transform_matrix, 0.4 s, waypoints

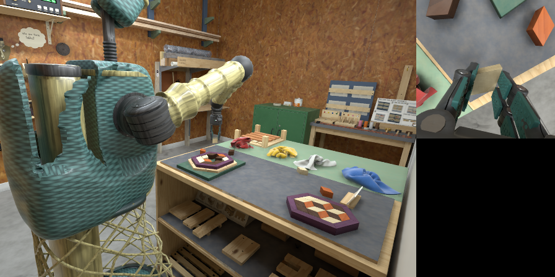R 806 184 103, 0 -1 -100, -68 73 -1, 34. Base. Camera -304 -841 508, 69 68 -27, 71 -70 4
matrix: -0.731 -0.682 -0.004 0.806 -0.682 0.731 -0.011 0.184 0.010 -0.005 -1.000 0.103; gripper: 0.034
base: 0.000 0.000 0.000

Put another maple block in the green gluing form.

matrix: -0.571 -0.821 -0.001 0.700 -0.821 0.571 -0.010 0.078 0.009 -0.005 -1.000 0.120; gripper: 0.028
